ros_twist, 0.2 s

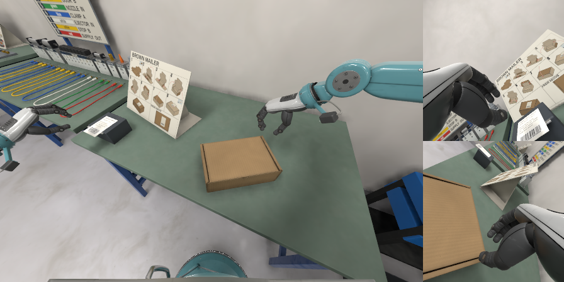R 516 -196 969, 0 0 -100, 57 82 0, 30, tips 15 24 124, 21 69 125, 4 69 125. L 558 524 969, 71 -34 -61, -55 26 -79, 26, tips 15 -26 124, 21 -67 125, 4 -67 125. Base. Head 0 49. Camera 170 0 1301, 66 0 -75, 0 -100 0

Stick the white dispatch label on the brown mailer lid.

right_twist: {linear: {x: 0.000, y: 0.000, z: 0.000}, angular: {x: 0.00, y: 0.00, z: 0.00}}
right_gripper: {position: 0.030}
right_thumb: {thumb_x: 0.000, thumb_y: 0.000, thumb_z: 0.000}
right_index: {index_x: 0.000, index_y: 0.000, index_z: 0.000}
right_middle: {middle_x: 0.000, middle_y: 0.000, middle_z: 0.000}
left_twist: {linear: {x: -0.012, y: 0.013, z: -0.138}, angular: {x: -0.15, y: -0.30, z: 0.00}}
left_gripper: {position: 0.026}
left_thumb: {thumb_x: 0.000, thumb_y: 0.000, thumb_z: 0.000}
left_index: {index_x: 0.000, index_y: 0.000, index_z: 0.000}
left_middle: {middle_x: 0.000, middle_y: 0.000, middle_z: 0.000}
cmd_vel: {linear: {x: 0.000, y: 0.000}, angular: {z: 0.00}}
head: {pan: 0.00, tilt: 0.00}
